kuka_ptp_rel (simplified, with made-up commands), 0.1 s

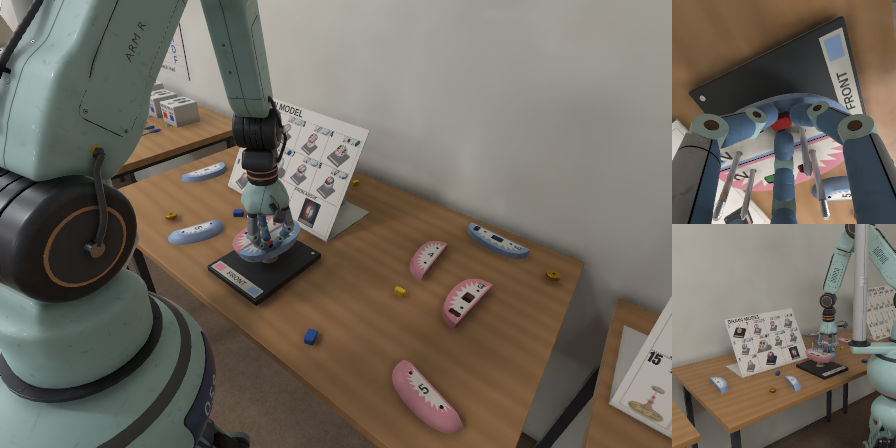R joints -59 31 130 -19 19 -92, 184 315 100, 1 -3 -100, -98 20 -2, 17, tips 0 -15 147, 13 7 146, -17 10 146. Torso joints 311. Base. Camera 219 -323 598, 14 80 -58, 99 -14 4

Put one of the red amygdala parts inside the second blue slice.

PTP_REL {A1 -0.12, A2 -1.72, A3 0.04, A4 1.31, A5 1.62, A6 -1.28}
GRIP(27.5)
SET_thumb({thumb_x 0.0, thumb_y 1.6, thumb_z 0.9})
SET_index({index_x -0.6, index_y 0.9, index_z 0.0})
